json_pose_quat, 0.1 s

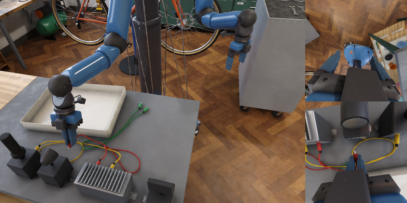R 332 -707 936, 21 -22 -95, -75 -66 -1, 11. L 447 114 982, 0 0 -100, 0 -100 0, 94. Base. Camera 914 -737 1573, -59 43 -68, 61 79 -4
{"right": {"position": [0.332, -0.707, 0.936], "rotation": [0.060, 0.901, -0.406, 0.142], "gripper": 0.011}, "left": {"position": [0.447, 0.114, 0.982], "rotation": [0.000, -1.000, 0.000, 0.000], "gripper": 0.094}, "base": [0.000, 0.000, 0.000]}

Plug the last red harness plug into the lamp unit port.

{"right": {"position": [0.330, -0.720, 0.936], "rotation": [0.070, 0.882, -0.444, 0.139], "gripper": 0.000}}
